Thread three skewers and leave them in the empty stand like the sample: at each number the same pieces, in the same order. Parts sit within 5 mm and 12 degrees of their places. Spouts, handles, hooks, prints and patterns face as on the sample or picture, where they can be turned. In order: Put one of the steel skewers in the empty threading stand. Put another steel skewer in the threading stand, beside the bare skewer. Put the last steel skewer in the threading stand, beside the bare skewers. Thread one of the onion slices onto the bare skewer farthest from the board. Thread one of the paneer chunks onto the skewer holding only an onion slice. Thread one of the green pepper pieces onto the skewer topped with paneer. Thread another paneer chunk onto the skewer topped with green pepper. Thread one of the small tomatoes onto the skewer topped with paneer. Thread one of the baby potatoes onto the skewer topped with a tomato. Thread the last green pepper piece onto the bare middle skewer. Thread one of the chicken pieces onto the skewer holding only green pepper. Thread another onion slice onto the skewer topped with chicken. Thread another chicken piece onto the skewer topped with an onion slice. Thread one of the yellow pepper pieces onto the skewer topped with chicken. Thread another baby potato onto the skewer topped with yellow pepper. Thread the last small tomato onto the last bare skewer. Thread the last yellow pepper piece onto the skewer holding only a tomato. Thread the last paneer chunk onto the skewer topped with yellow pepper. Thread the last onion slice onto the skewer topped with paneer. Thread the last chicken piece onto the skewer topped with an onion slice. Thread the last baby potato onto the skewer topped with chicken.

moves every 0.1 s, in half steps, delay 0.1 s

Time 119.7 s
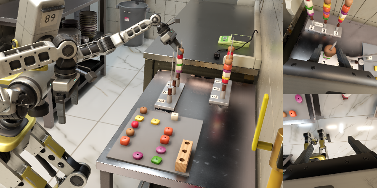C528 R447638475500600500487500401110e384599444 L558651660568571479471500404047e459648664

L473500508
L445500514
L420502510
L409506494
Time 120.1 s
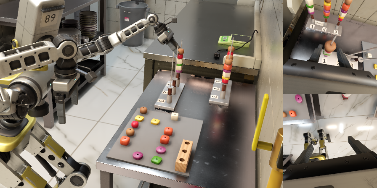C528 R447638475500600500487500401110e384599444 L553651661568571480471500404047e454649668

L421514456
L440522421499504501500
L457526399e464494515
L466526396499504501500e482496508
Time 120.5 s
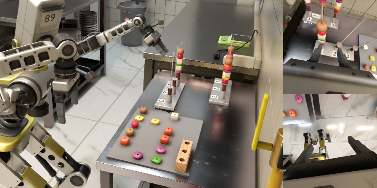C528 R447638475500600500487500401110e384599444 L536653653568571479470501405047e438651678

L468526393500504500500
L470526395500504500500
L473524395499506501500
L477526393
